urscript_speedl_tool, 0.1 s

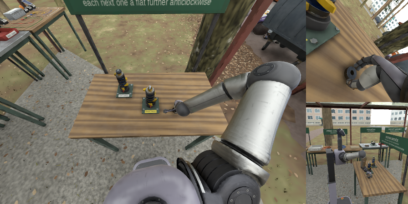R 153 609 340, 0 100 0, 19 0 98, 38, tips 13 16 104, 19 67 105, 5 66 104, -8 34 54. Base. Head -11 57. Camera 627, 0 84 55, 100 0 0

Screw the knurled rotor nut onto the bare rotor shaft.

speedl(in_tool([0.000, 0.000, 0.000, 0.00, 0.00, 0.00]), a=5)
rq_move(155)
set_thumb([0.000, 0.014, -0.003])
set_index([0.000, -0.015, -0.003])
set_middle([0.000, -0.018, 0.007])
set_ring([0.000, 0.000, 0.000])
set_base([0.000, 0.000, 0.00])
set_head([0.00, 0.00])
